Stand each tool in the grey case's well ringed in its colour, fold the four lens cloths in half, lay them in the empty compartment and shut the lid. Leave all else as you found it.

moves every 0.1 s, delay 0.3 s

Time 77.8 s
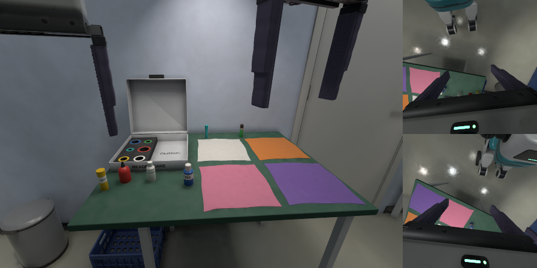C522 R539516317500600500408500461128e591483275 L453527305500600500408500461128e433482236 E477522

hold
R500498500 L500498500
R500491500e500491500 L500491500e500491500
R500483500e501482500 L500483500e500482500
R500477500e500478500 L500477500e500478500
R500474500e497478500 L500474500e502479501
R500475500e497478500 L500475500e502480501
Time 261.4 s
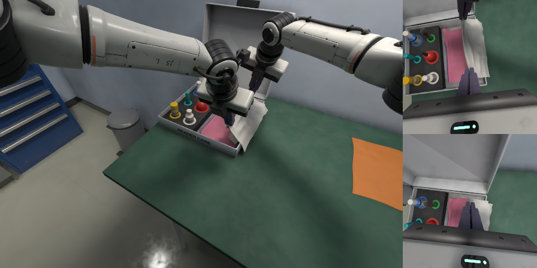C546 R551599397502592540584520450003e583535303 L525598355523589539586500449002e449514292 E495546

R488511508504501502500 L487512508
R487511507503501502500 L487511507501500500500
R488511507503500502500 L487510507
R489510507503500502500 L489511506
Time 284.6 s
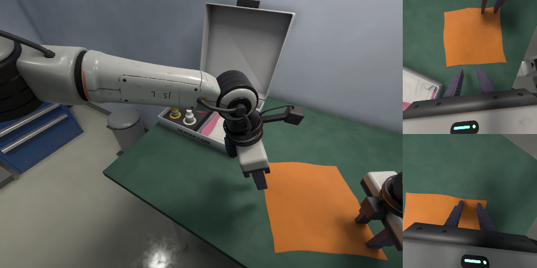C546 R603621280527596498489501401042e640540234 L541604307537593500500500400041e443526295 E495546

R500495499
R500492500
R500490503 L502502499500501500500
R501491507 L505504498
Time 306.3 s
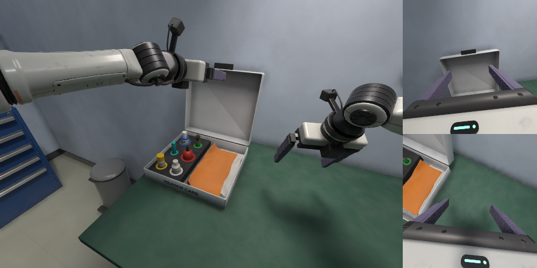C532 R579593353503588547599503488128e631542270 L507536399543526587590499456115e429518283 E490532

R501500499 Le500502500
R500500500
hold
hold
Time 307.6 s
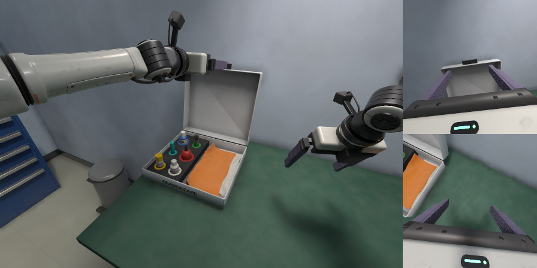C532 R584592349504588546599501490128e633542264 L507530403543518589590500457115e432520284 E490532

R503500499 L488500500500498500500 B500500489
R503500499500501500500 L486500500500498500500 B500500487
R504500498 L485500500500498500500 B500500485
R504500498 L484501499500498500500 B500500484
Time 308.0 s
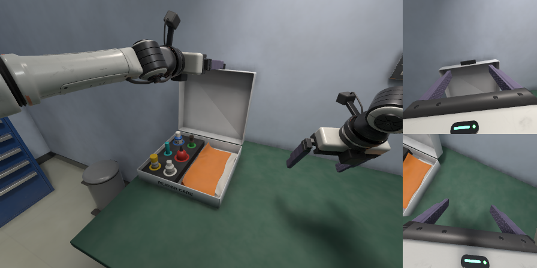C532 R585592348504588546599501489128e634542263 L504530403541518590591500459115e430520284 E490532

R503500498 L481501499500497500500 B500500483
R502500499500501500500 L479500499500497500500e487498496 B500500483
R502500499 L478500499500497500500e487496495 B500500482
R502500498 L476499498500496500500e485499495 B500500480
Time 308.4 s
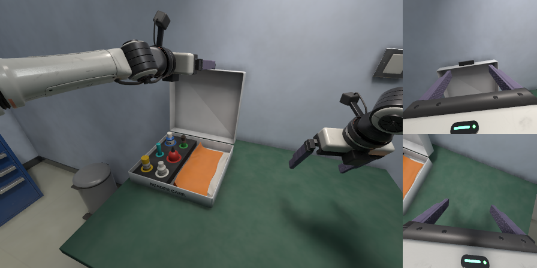C532 R587592347505588546599501488128e634543262 L497530403538518591592500462115e424520283 E490532

R502500498 L476500498500496500500e484501494 B500500479
R503500499 L475500497500496500500 B500500478
R502500499 L473500497500496500500 B500500478
R501500499500501499500 L472500496499496500500 B500500477
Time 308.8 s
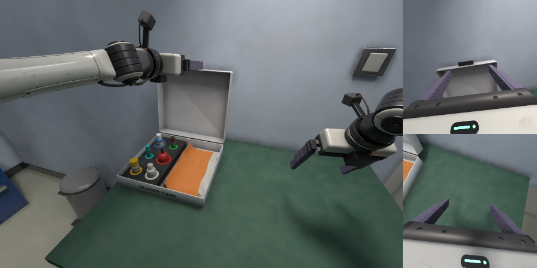C532 R588593346505588546599501487128e635543262 L487530402533517593594500467115e418520280 E490532

L471500496500496500500 B500500477
R501500499 L470500495500495500500 B500500477
L470501494500495500500e483499490 B500500476
L470500493500496500500e483497489 B500500476
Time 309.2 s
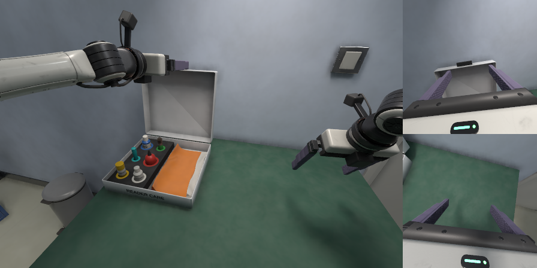C532 R589593346506588546599500486128e635543261 L475530401527518595596500472115e411521277 E490532

R501500500 L470500493500496500500e483499489 B500500476
L468500493500495500500 B500500475
L469500492500495500500 B500500475
L470500491500495500500 B500500476
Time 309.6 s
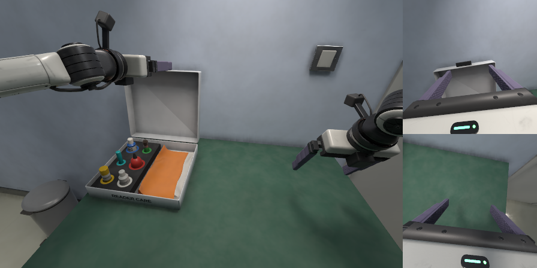C532 R589593346506588546599500486128e635543261 L461530398521518596598500479115e403521273 E490532

L468500491500495500500e485498486 B500500476
R499500500 L469500490500495500500e485498485 B500500476
L470500490500495500500 B500500477
L470500490499495500500 B500500478
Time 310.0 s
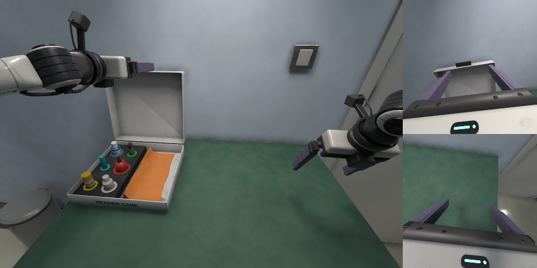C532 R589593346506588546599500486128e635543261 L448531394513517598599500487115e395523268 E490532

R499500501 L470500489499496500500 B500500478
R499500501 L472500488500496500500 B500500478
R499500501 L474500489500495500500 B500500479
R498500501 L475500489500495500500e489500486 B500500481
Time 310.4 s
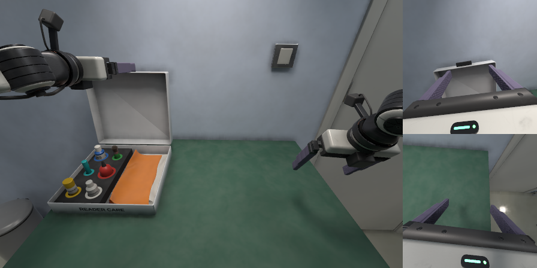C532 R589593346506588546599500486128e635543261 L434530390506518598600500494115e389522261 E490532

R498500501 L475500488500496500500e489500485 B500500482
R498500501500499500500 L475500488500496500500e489501484 B500500482
R498500501 L477501489500496500500e491502487 B500500483
R498500501 L480500490500497500500e492502488 B500500484
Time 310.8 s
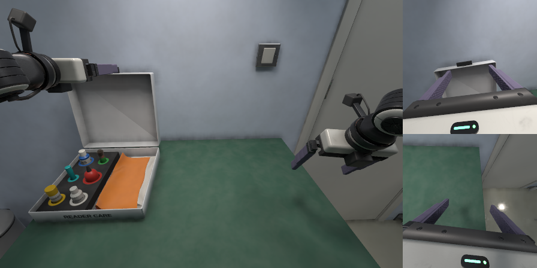C532 R588593346506588546599500486128e635543261 L423530385499518598600500501115e383524255 E490532

R498500501 L481500490500497500500e492503488 B500500486
R497500502500499500500 L481500490500497500500e493502488 B500500487
R497500502 L483500490500497500500 B500500488
R497500502 L485500491500497500500 B500500490
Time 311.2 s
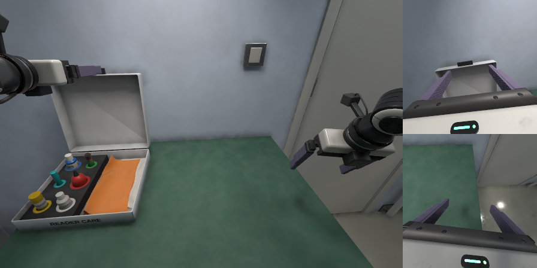C532 R587593347506588547599500487128e634543262 L413530380494518598600500506115e379524249 E490532

R497500502 L486499492500497500500 B500500491
R497500502500499500500 L487500493 B500500493
R497500502 L490500494500499500500 B500500494
R497500502 L491500495500498500500 B500500496
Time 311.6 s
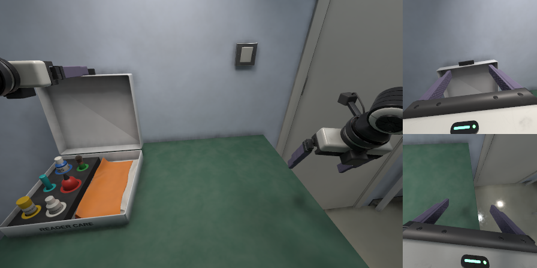C532 R586592348505588547599500488128e634543263 L406530376490517598599500510115e376525245 E490532

R497500501 L494500496 B500500497
R497500501500499500500 L495500497
R497500502 L496500497500499500500
R497500502 L497500498
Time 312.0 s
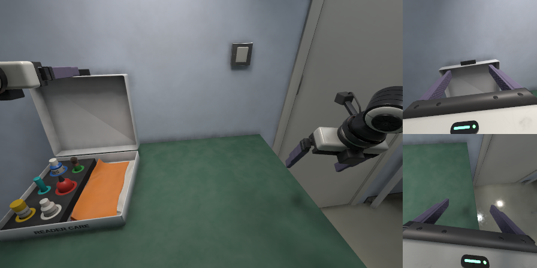C532 R585592348505588547599500489128e634543264 L401530373487517598599500513115e374526242 E490532

R497500501 L498500499
R499500500
hold
L500500500
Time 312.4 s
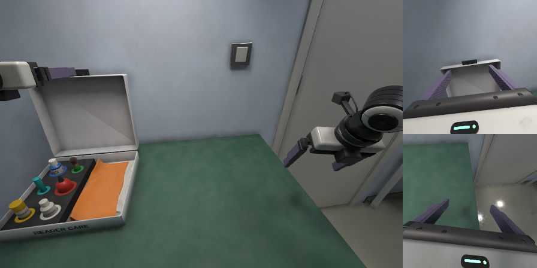C532 R584592349505588547599500490128e633542265 L400530372486517598599500514115e374527241 E490532

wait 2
E504500
E524500
E555500
E585500
E602500
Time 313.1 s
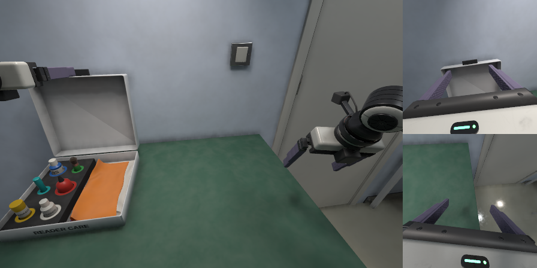C532 R584592349505588547599500489128e633542264 L400530372487518598599500514115e374527241 E490532

E597500
E573500
hold
hold
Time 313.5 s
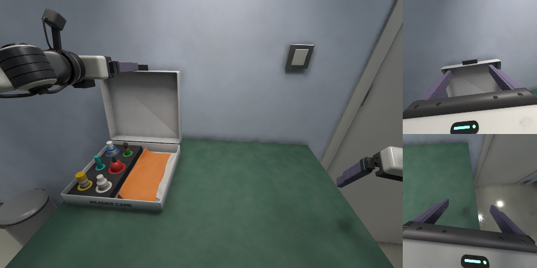C532 R616592319518588543592500460128e638542224 L448530396516518597599500484115e384527278 E507532

hold
hold
hold
hold
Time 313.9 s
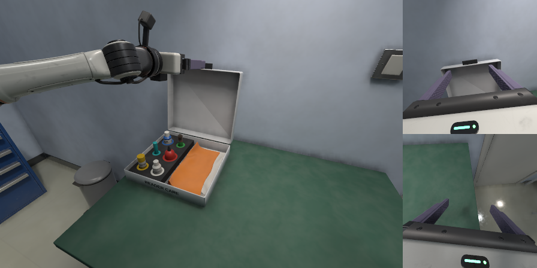C532 R635592288528588537579500439128e634542191 L491530404539518590592500460115e400527306 E522532

hold
L502501504
L504501508500500500497
L507503515
L509505523500500500495
L512506529
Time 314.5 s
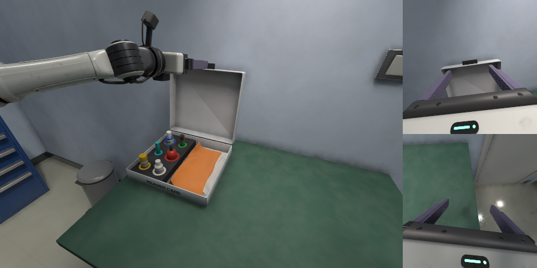C532 R636592288529588537579500439128e633542190 L492530405540518590591500459115e401527307 E522532

L514506532e526498514
L514506533501500500497e529498514
L514507533501499500494
L513507531
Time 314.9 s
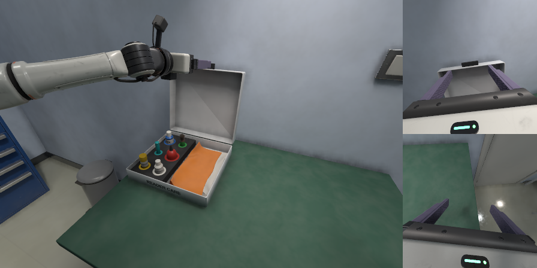C532 R636592288529588537579500439128e633542190 L496532414540518590591500459110e408527311 E522532

L513505529500500500500
L511504525
L509504521500500500496
L507504516
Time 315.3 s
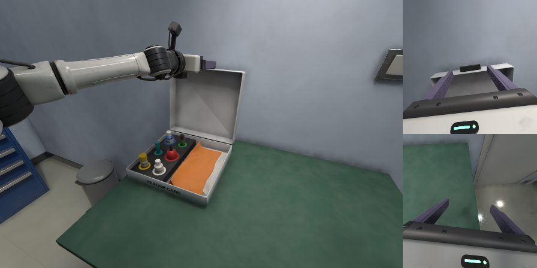C532 R636592288529588537579500439128e633542190 L503535429540517590592500460104e421527317 E522532

L505502512
L503501508
L502500505
hold
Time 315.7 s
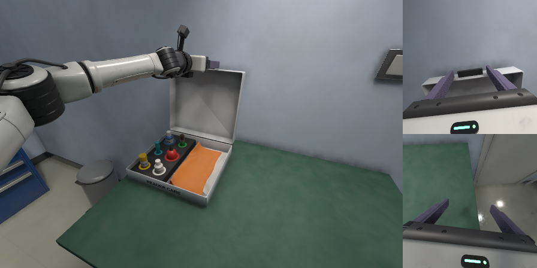C532 R636592288529588537579500439128e633542190 L507537438540518590591500459100e432528320 E522532

L500500501
hold
hold
L500501500500500500495
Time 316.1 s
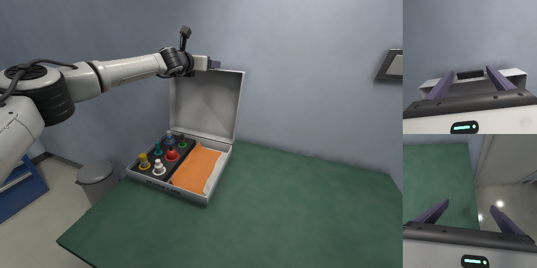C532 R636592288529588537579500439128e633542190 L508537441540518590591500460100e435528320 E522532

hold
L500501500
hold
L500500500500500500495
hold
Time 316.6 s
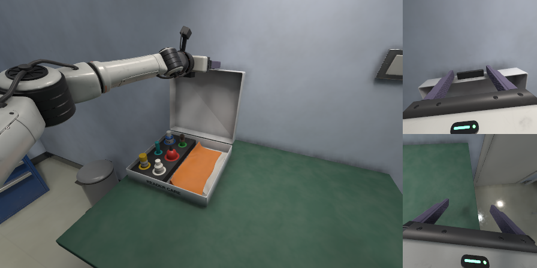C532 R636592288529588537579500439128e633542190 L508537441540517590592500460099e435528320 E522532

L500500500500500500495
hold
L500500500500500500495
hold
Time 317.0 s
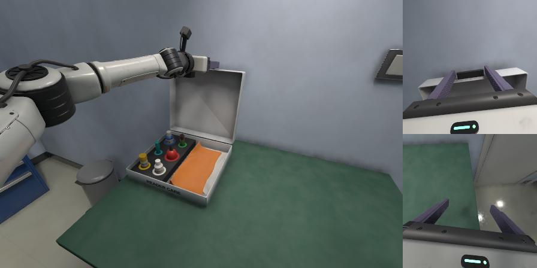C532 R636592288529588537579500439128e633542190 L508537441540518590592500460085e435528320 E522532

L500500500500500500495
Le501496500
hold
hold
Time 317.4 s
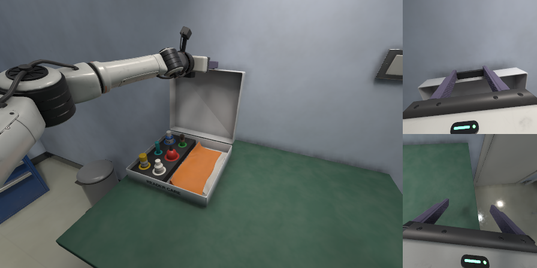C532 R636592288529588537579500439128e633542190 L508537441540518590591500460080e435528320 E522532

hold
hold
L499499498
L497499495
L496498490498500501500
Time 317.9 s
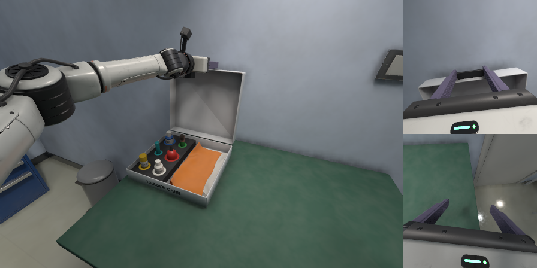C532 R636593288529588537579500439128e633543190 L508538441540518590591500460080e435528320 E522532

L494498487497500501500
L492497483497500501500
L491498480497500501500
L489498476496500502500
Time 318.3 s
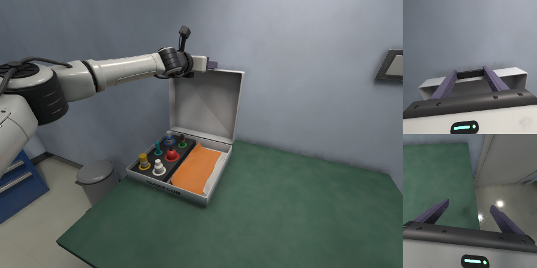C532 R636593288529588537579500439128e633543190 L507537438539519590592500460080e433527320 E522532

L488499474495500502500e476488489
L487500472495500502500
L487501471495500502500
L487503471494501502500
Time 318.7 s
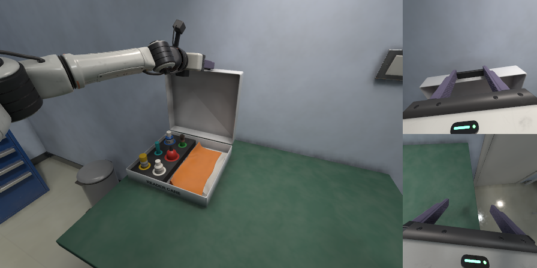C532 R636593288528588537579500439128e633542190 L503536429539524589592500460080e424524317 E522532

L487504472494500502500
L487505472495500502500
L487507471495500502500e480498488
L487508472494500502500e482497488
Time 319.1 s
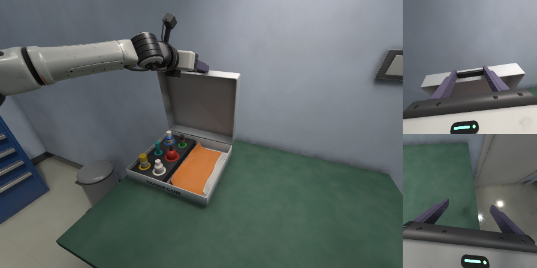C532 R636593288528588537579500439128e633543190 L497537416538532587592500460080e413521312 E522532

L487509472494500503500e483498488
L487511473494500502500
L487512473495501502500
L488513474495500502500
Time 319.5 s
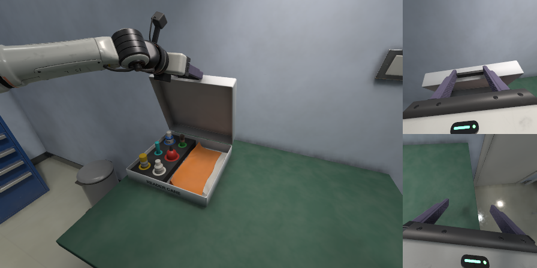C532 R636593288528588537579500439128e633542190 L492540404537539584592500460080e404521307 E522532

L488514474494500502500
L488515475494500502500
L488516476494500502500
L490515479495500502500
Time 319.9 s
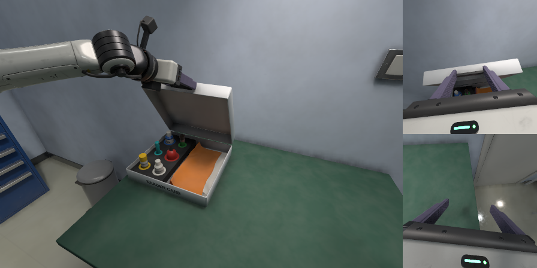C532 R636592288528588537579500439128e633542190 L486545392536546582592500460080e397522302 E522532

L491513482496500502500e491502492
L493510487497500502500
L495506491497500501500
L497503495
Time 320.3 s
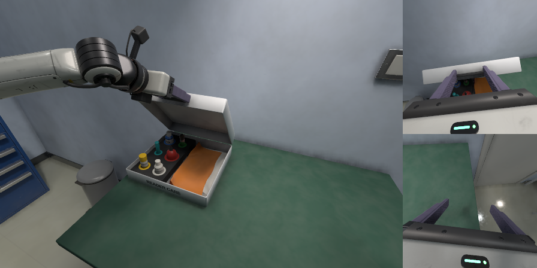C532 R636592288528588537579500439128e633542190 L482552382534552578592500460080e392525299 E522532

hold
hold
hold
L498500498
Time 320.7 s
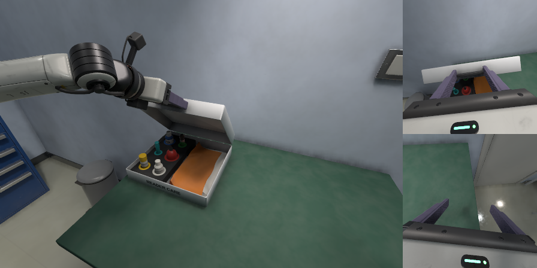C532 R636593288529588537579500439128e633542190 L481555378533555577592500460080e389526297 E522532

L497503495499500501500
L495508491498500501500
L493511487497500501500
L492515484497500501500
L491518483496500502500
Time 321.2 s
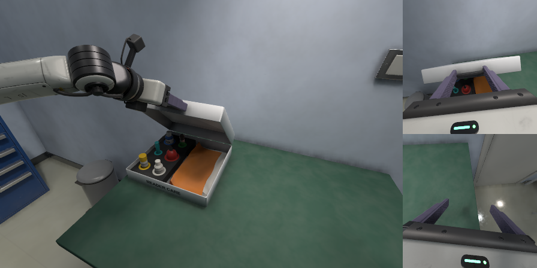C532 R636593288529588537579500439128e633542190 L480557377533556576592500460080e389527296 E522532

L491521482496500502500
L491523482496500502500
L491525482496500502500
L491525483496500502500
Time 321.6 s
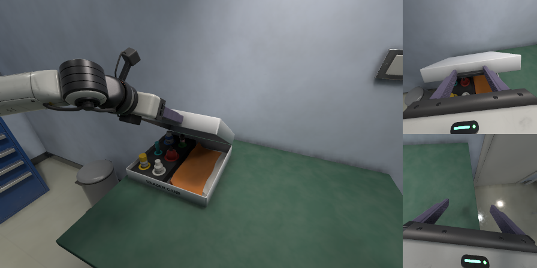C532 R636593288528588537579500439128e633542190 L477564370532559574592500460080e386530294 E522532

L492525485496500502500
L493526486496500502500
L493528486495500502500
L493528487495500502500
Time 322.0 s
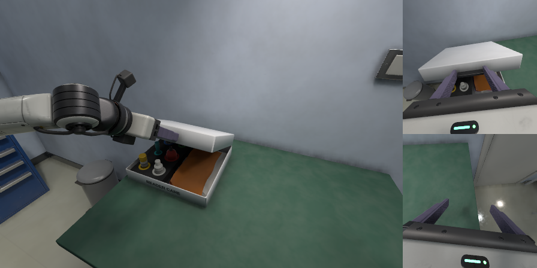C532 R636593288528588537579500439128e633542190 L474575363531564571592500460080e382535290 E522532

L494528488495500502500
L495530490495500502500
L496528492496500502500e501499500
L497527493495500502500e502498503
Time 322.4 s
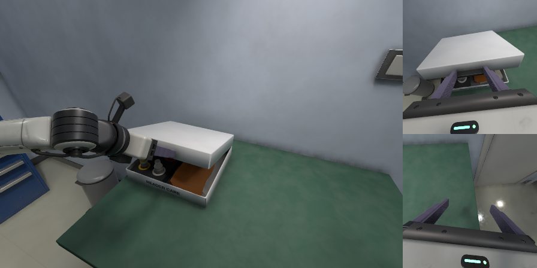C532 R636593288529588537579500439128e633542190 L471587357530568567591500460080e380538288 E522532

L498524496496500502500
L498523497497500502500
L499520498497500501500
L499519499496500502500
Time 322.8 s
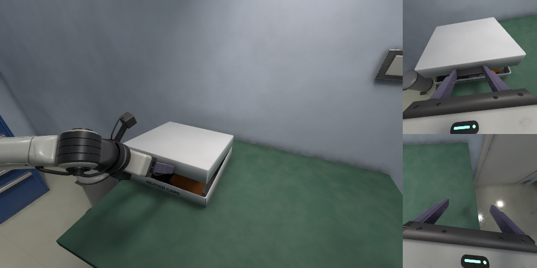C532 R636593288529588537579500439128e633543190 L470598353528572563591500460080e380540287 E522532

L500516500
L500513500498500501500
L500511501
L500511501498500501500
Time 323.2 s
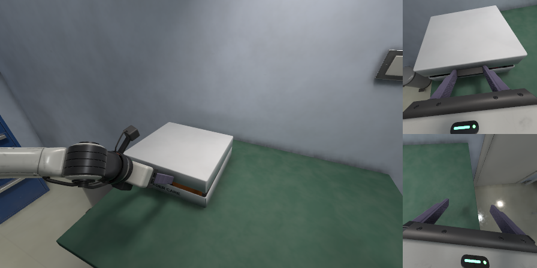C532 R636593288529588537579500439128e633543190 L469607352527575561591500460080e380541289 E522532

L500510501498500501500
L500509501
L501502502
hold
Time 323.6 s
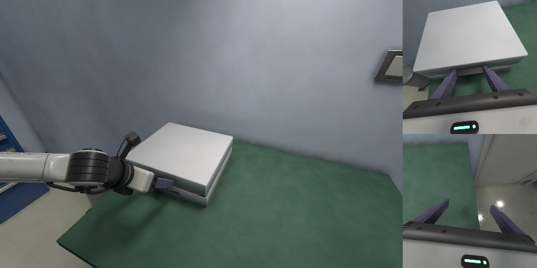C532 R636593288529588537579500439128e633543190 L469611352527575560591500460080e381541289 E522532

hold
L501502502499500500525
hold
hold
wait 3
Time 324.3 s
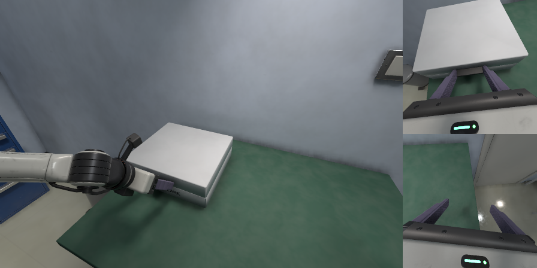C532 R636593288529588537579500439128e633543190 L469612352526576559591500460080e382541290 E522532

hold
hold
L501496500500500500500
L499493498499500501512
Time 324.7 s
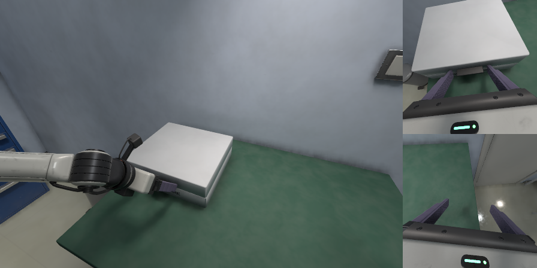C532 R636593288529588537579500439128e633543190 L469613351526577559591500460105e382541290 E522532

L497489494498500501500
L496485490496499502523
L494481487494499503500
L494479486493500503500
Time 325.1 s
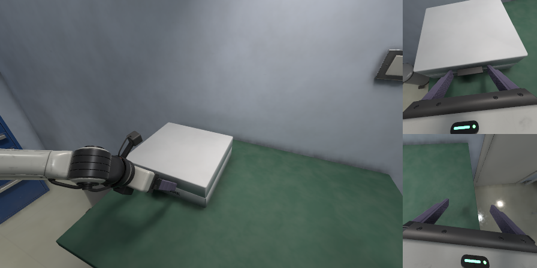C532 R636593288529588537579500439128e633543190 L468611351525578558591500460105e381541290 E522532

L494477486493501503500
L495476487492500503500
L495475488491500504500
L495475489492500504500
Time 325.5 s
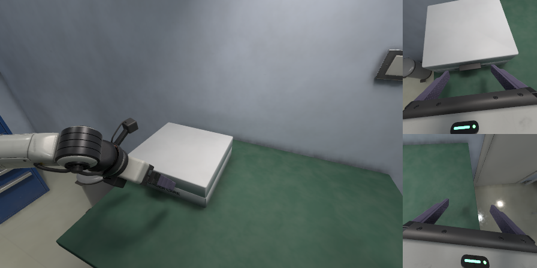C532 R636593288529588537579500439128e633543190 L466602345522583551592500460128e380540287 E522532

L496477490493500503500
L496480491493500503500
L497486494495500502500
L499492497497500502500
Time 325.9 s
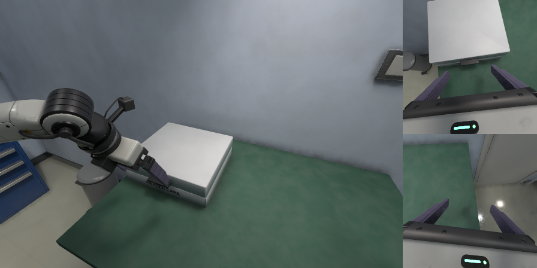C532 R636593288529588537579500439128e633543190 L463591340518590540592500460128e380537288 E522532

L500497499
L500499500
hold
hold
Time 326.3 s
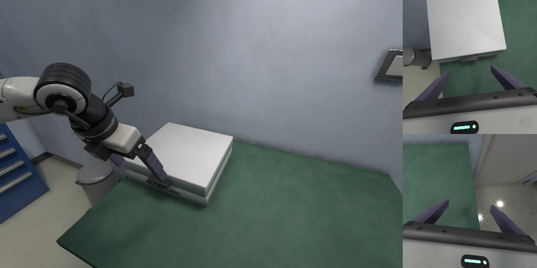C532 R636593288529588537579500439128e633543190 L463586337515593534591500460128e382534290 E522532

hold
hold
hold
hold
